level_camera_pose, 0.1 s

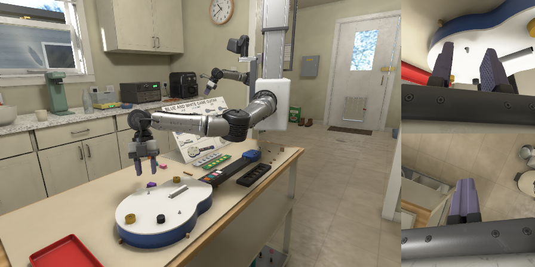R 40 165 1775, -51 85 12, 16 -4 99, 0. L -194 319 686, 7 98 -21, 100 -5 8, 38. Base. Camera 436, -1 27 96, 100 3 0
R510541694449585512516496599000 L452580421507598479600495508038 B500500500

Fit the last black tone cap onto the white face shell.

L447581433511598483598492518038
